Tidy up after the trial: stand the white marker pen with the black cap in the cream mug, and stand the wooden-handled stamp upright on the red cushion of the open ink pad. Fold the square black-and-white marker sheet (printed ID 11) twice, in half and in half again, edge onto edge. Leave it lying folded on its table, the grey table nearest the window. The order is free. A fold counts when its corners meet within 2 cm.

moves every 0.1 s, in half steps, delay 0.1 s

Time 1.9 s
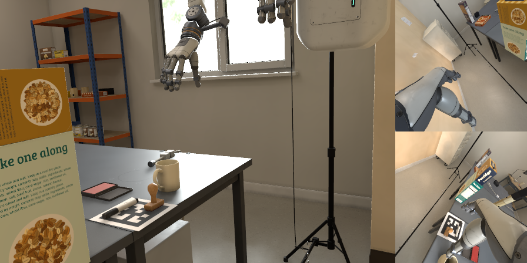C509 R490501498501600500447500415096t515488623i521606624m504606625r487607622l472604602e506402564 L535471414501600501553499585096t515512623i521394624m504394625r487393622l472396602e614441425

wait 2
Ri501500500r500489501l500498501
Ri502500500m501500500r500458494l502476507
Rm502500500r502436467l506446496
Rm502500500r503448447l507438468
Ri501500500r502475456l504462454
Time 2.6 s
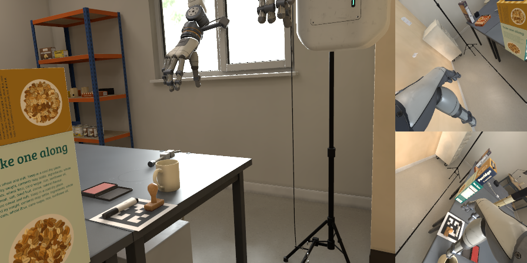C509 R490501498501600500447500415096t515488623i523605624m505606625r488551604l476564606e506402564 L535471414501600501553499585096t515512623i521394624m504394625r487393622l472396602e614441425

Rl502488462
Rl500500484
Rt500501500i500499500m500499500r500501495l501500494
R493498499498504501500t500512501i500485501m500488500
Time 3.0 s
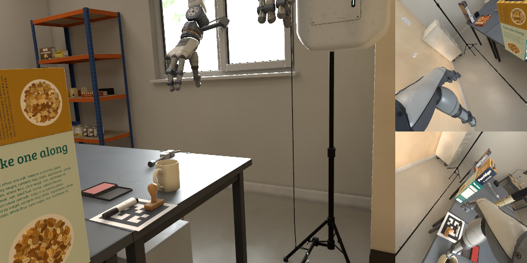C509 R490501498501600500447500415096t515488623i524605624m506606625r490539570l478539561e506402564 L535471414501600501553499585096t515512623i521394624m504394625r487393622l472396602e614441425

R483494498497512504500i500485501
R474488498497522506500t500514501i500487500m500488500
R469484496495528507500t500512500i500489500m500488500
R463484494495532507500t500513500i500495500m500488500
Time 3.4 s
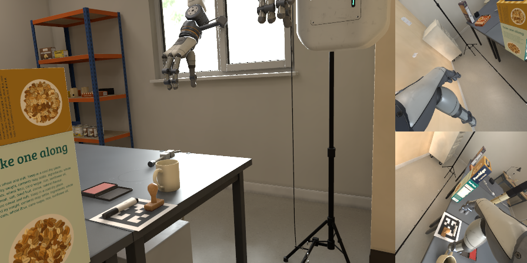C509 R485500498497600498437497422074t515502624i524589625m506593625r490540566l479539559e507404565 L535471414501600501553499585096t515512623i521394624m504394625r487393622l472396602e614441425

R461484494496532509500t500506500i500495500m500489500
R461484494496532509500t500505500i500496500m500495500
R460482492494534510500t500503500i500497500
R461482494494532510500t501515499i500493500m500495499r500500498l500501498
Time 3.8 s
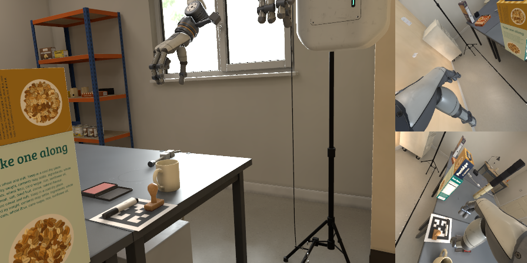C509 R476496496490599496421489440055t515511624i524582625m506581625r490540566l479539559e505408566 L535471414501600501553499585096t515512623i521394624m504394625r487393622l472396602e614441425

R461484494494532510500t500504500i500498500m500497500r500500499l500501500e489528497
R461484494496532509500t500511499i500493500m500493499r500501498l500500499e488536499
R460484492496532509500t499493500i500502500m500502500r500500501l500500501e488552504
R461484491494532510500e489570506
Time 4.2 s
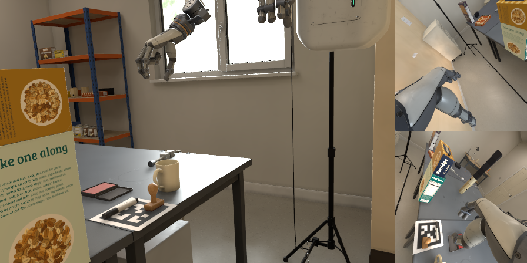C509 R467492494482598495409482462040t515521624i524576625m506576625r490540565l479539558e503416566 L535471414501600501553499585096t515512623i521394624m504394625r487393622l472396602e614441425

R463482494494530510500r500500501l500500501e498608513
R466484500495526507500e507624514
R474490498496520505500e509602500
R484496499499514503500
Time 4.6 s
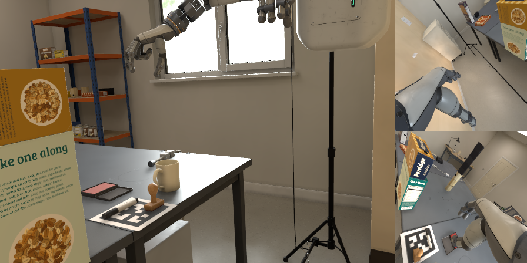C509 R459489494476597495405475483051t515513624i524580625m506580625r490540566l478539559e503439567 L535471414501600501553499585096t515512623i521394624m504394625r487393622l472396602e614441425

hold
hold
hold
R500502500 L500502500
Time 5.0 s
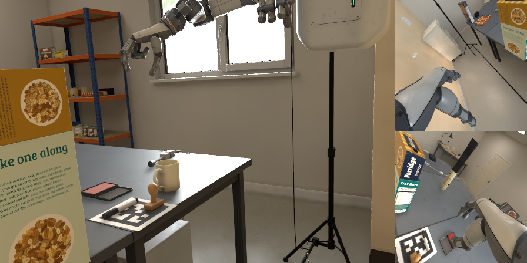C509 R458488493475597496404474487051t515513624i524580625m506580625r490540566l478539559e504442566 L535471414501600501553499585096t515512623i521394624m504394625r487393622l472396602e614441425

R500508500e500508500 L500508500e500508500
R500518500e500518500 L500516500e500516500
R502524499e500526500 L500524500e500524500
R500530500e500532500 L500530500e500532500
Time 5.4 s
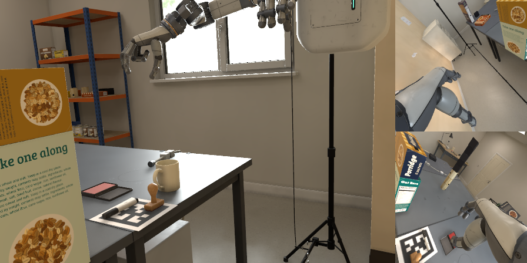C509 R458492493475597496404474486051t515513624i524580625m506580625r490540566l478539559e504445566 L535475414501600501553499585096t515512623i521394624m504394625r487393622l472396602e614444425

R500538500e500538500 L500538500e500540500
R500546500e500544500 L500546500e500544500
R500552500e502550499 L500552500e500548500
R500552500e502550499 L500552500e501548502
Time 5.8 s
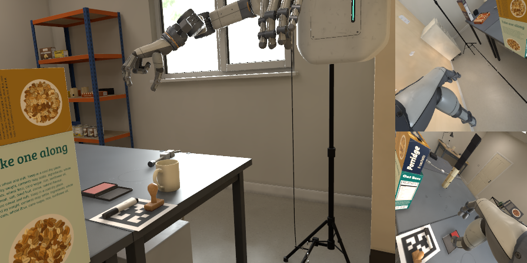C509 R458502493475597496404474486051t515513624i524580625m506580625r490540566l478539559e504455567 L535485414501600501553499585096t515512623i521394624m504394625r487393622l472396602e615454425

R500544500e500542500 L500544500e500542500
R500542500e499540498 L500542500e500540500
R500538500e499540498 L500540500e500540500
R499538498e500540500 L500538500e500540500
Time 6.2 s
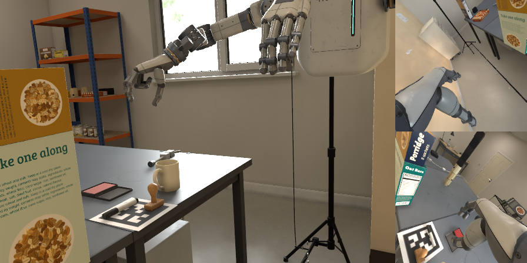C509 R458511493475597496404474487051t515513624i524580625m506580625r490540566l478539559e504465566 L535495414501600501553499585096t515512623i521394624m504394625r487393622l472396602e615463425

R500538500e500540500 L500538500e500538500
R500540500e500540500 L500540500e500540500
R500540500e500540500 L500538500e500540500
R500538500e500538500 L500538500e500540500
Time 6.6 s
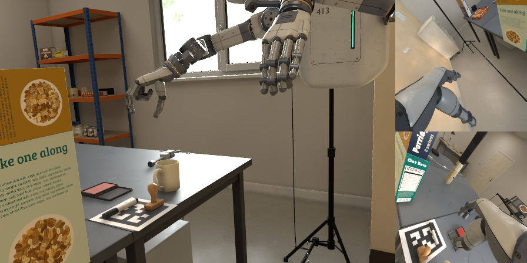C509 R458520493475597496404474486051t515513624i524580625m506580625r490540566l478539559e504474566 L535503414501600501553499585096t515512623i521394624m504394625r487393622l472396602e615472425

R500538500e500538500 L500538500e500538500
R500538500e500538500 L500538500e500538500
R500536500e500538500 L500538500e500538500
R500540500e500540500 L500540500e500540500
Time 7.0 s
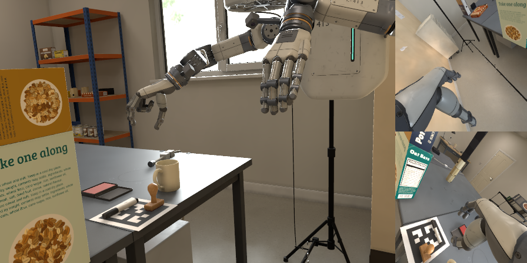C509 R458529493475597496404474486051t515513624i524580625m506580625r490540566l478539559e504482566 L535512414501600501553499585096t515512623i521394624m504394625r487393622l472396602e615481425

R500542500e500540500 L500540500e500540500
R500538500e500538500 L500538500e500538500
R500536500e500536500 L500536500e500536500
R500536500e500536500 L500536500e500536500
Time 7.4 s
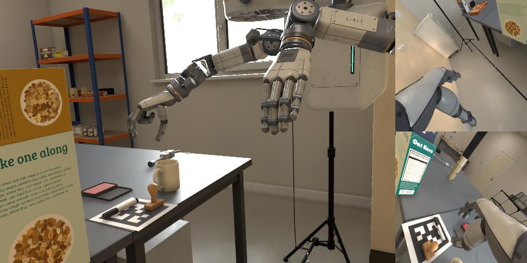C509 R458537493475597496404474486051t515513624i524580625m506580625r490540566l478539559e504490566 L535520414501600501553499585096t515512623i521394624m504394625r487393622l472396602e615489425

R500538500e500538500 L500540500e500538500
R500536500e500538500 L500538500e500538500
R500538500e500538500 L500536500e500538500
R500538500e500538500 L500536500e500538500
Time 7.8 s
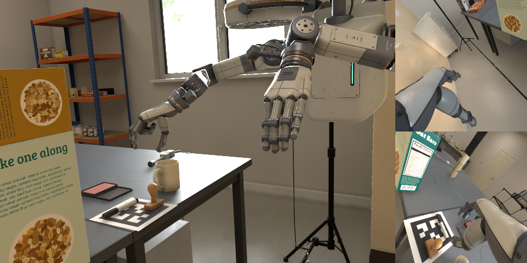C509 R458546493475597496404474486051t515513624i524580625m506580625r490540566l478539559e504499566 L535529414501600501553499585096t515512623i521394624m504394625r487393622l472396602e615497425

R500538500e500538500 L500538500e500538500
R500538500e500538500 L500538500e500538500
R500538500e500538500 L500538500e500538500
R500536500e500536500 L500536500e500536500
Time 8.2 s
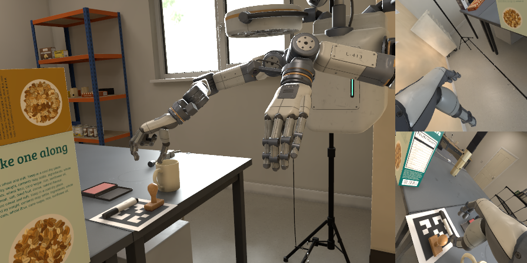C509 R458554493475597496404474486051t515513624i524580625m506580625r490540566l478539559e504507566 L535537414501600501553499585096t515512623i521394624m504394625r487393622l472396602e615506425

R500536500e500536500 L500536500e500536500
R500534500e500534500 L500534500e500534500
R500530500e498530501 L500530500e499532498
R500520500e498526501 L500522500e497526499
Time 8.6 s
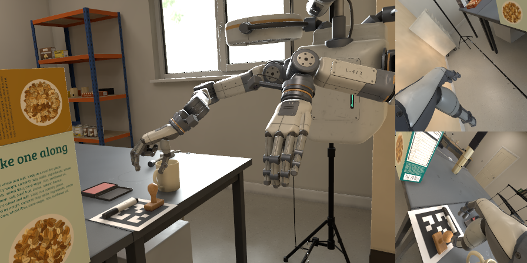C509 R458561493475597496404474486051t515513624i524580625m506580625r490540566l478539559e504515566 L535544414501600501553499585096t515512623i521394624m504394625r487393622l472396602e615513425

R500512500e498516501 L500512500e498518501
Le500506500
hold
hold
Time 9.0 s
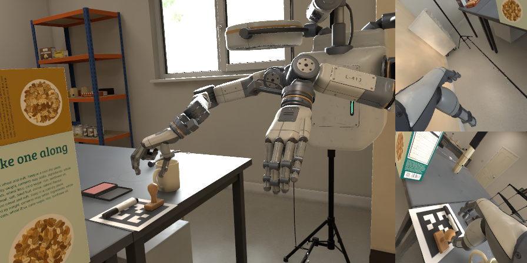C509 R458563493475597496404474486052t515513624i524580625m506580625r490540566l478539559e504516566 L535546414501600501553499585096t515512623i521394624m504394625r487393622l472396602e614515425

hold
R502526504t501502500
R503548505t501507500i500497500m500498500r500500499 L500502500
R503554505t500503500m500497500r500501500
R503548505500502500500t500506500i500497500r500500499
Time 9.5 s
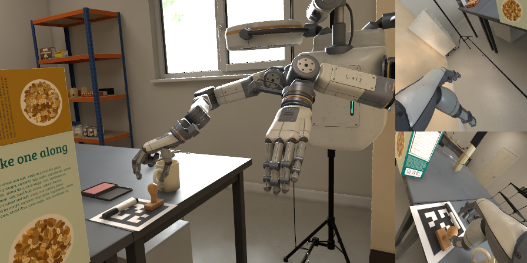C509 R458569494475597496404474486047t515517624i524579625m506579625r490540566l478539559e505520567 L535546414501600501553499585096t515512623i521394624m504394625r487393622l472396602e614515425

R502528504t500499500i500499500r500500501
hold
hold
Rt500504500i500495500m500496500
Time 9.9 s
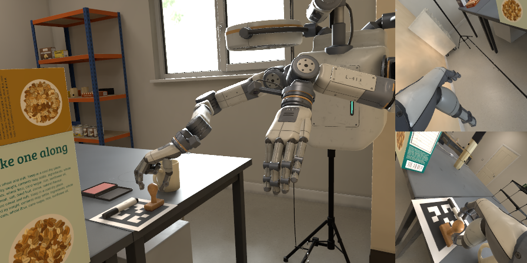C509 R459574494475597497404474487045t515517624i524577625m506577625r490540566l478539559e506523567 L535546414501600501553499585096t515512623i521394624m504394625r487393622l472396602e614516425

hold
Ri500495500m500496500
Rt500504500i500495500m500496500
Ri500495500m500496500
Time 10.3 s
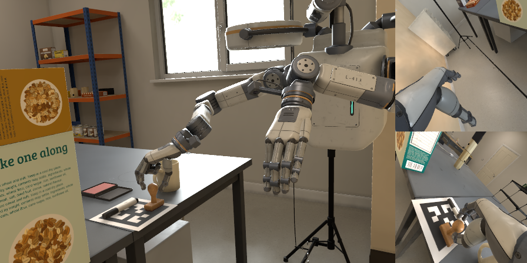C509 R459574494475597497404474487035t515522624i524571625m506572625r490540566l478539559e506523567 L535546414501600501553499585096t515512623i521394624m504394625r487393622l472396602e614516425

Rt500503500i500495500m500496500
Rt500504500i500495500m500496500
Ri500495500m500496500
Rt500499500i500497500m500496500
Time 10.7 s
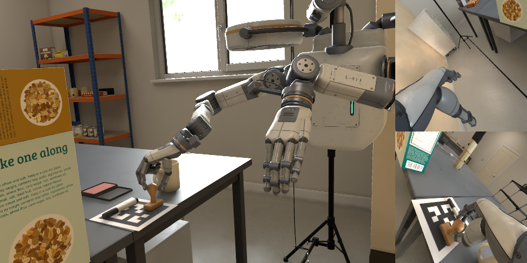C509 R459574494475597497404474487027t515525624i524566626m506567625r490540566l478539559e506523567 L535546414501600501553499585096t515512623i521394624m504394625r487393622l472396602e614516425

Ri500500499m500496501
R500502500m500496501
Rm500495500
Rt500504499i500498500m500499499r500500499
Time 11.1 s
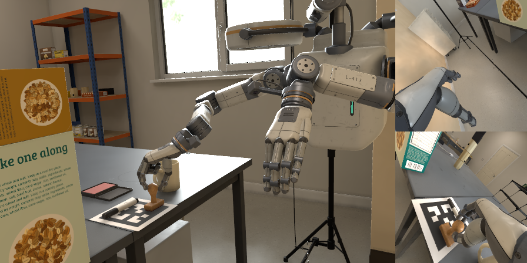C509 R459574494475597497404474487027t515522624i524566625m506563626r490540566l478539559e506523567 L535546414501600501553499585096t515512623i521394624m504394625r487393622l472396602e614516425

Rt500510498i499496499m500498498r500500498l501500499
Rr500500497l501500497
Ri499496499m500496498r500500497
Rt501510498i500495499m500495498r500500497
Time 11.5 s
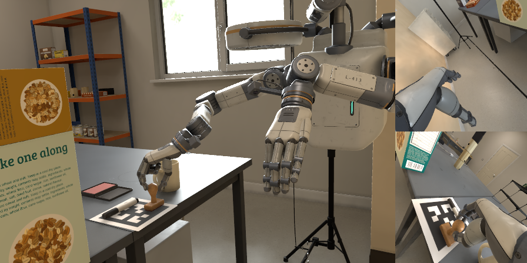C509 R459575494475597497404474487024t515525624i523565625m506564625r490540563l479539557e506523567 L535546414501600501553499585096t515512623i521394624m504394625r487393622l472396602e614516425

Rt501511498i500494499m500494498r500500497l501500498
Rr500500497l501500498
R500496500r500500497l500500498
R500474500t501511498r500500497l500500498
R496452502
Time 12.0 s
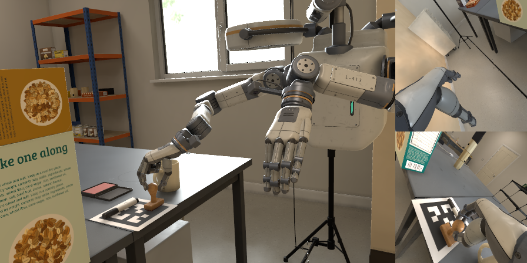C509 R459572494475597496404474487024t515525624i524564625m506563625r490540559l479540554e505521567 L535546414501600501553499585096t515512623i521394624m504394625r487393622l472396602e614516425

R488454511r500501498l500501498
R480468517e487414505
R475476517500498500500e485376492
R474476520r500501499l500501499e492372481
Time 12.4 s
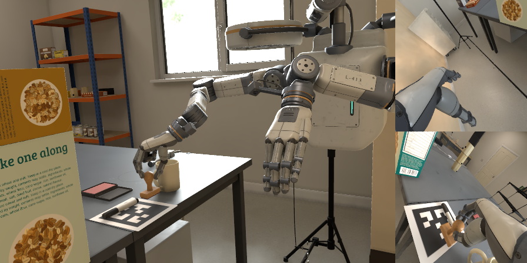C509 R454564498474597496404474487024t515525624i524564625m506563625r490541558l479541552e502502567 L535546414501600501553499585096t515512623i521394624m504394625r487393622l472396602e614515425

R460482532500500500500t501512497i499494498e503400485
R435488552l500501499e511432494
R422494566r499501499e512454501
R419496570t501513497m500494498e509470500
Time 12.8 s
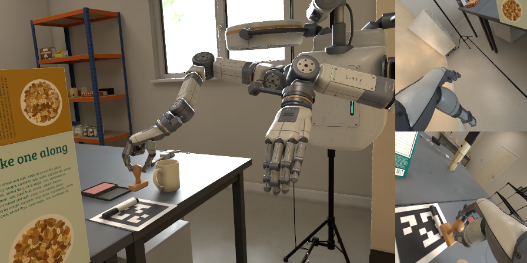C509 R442562508475597496404474487023t515525624i524564625m506563625r490541557l478542551e504485565 L535546414501600501553499585096t515512623i521394624m504394625r487393622l472396602e614515425

R420498567t502515496i498493498m500493497r499501499e504486498
R421498564t502516496i498492498m500492497r500501499e498500496
R421498564e494506492
R419498565e489510483
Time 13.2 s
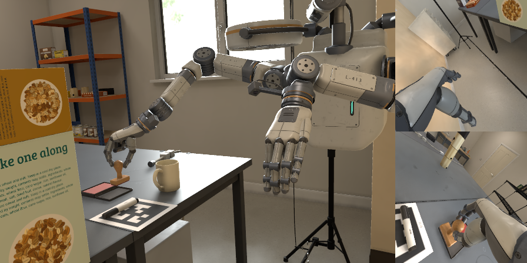C509 R424561522475597496404474487023t515525624i523564625m506563625r490543556l478542551e504484564 L535546414501600501553499585096t515512623i521394624m504394625r487393622l472396602e614515425

R431500554t501516496
R449500540
R459500530e488514481
R463502528t501513497i499493498m500494498e487512475
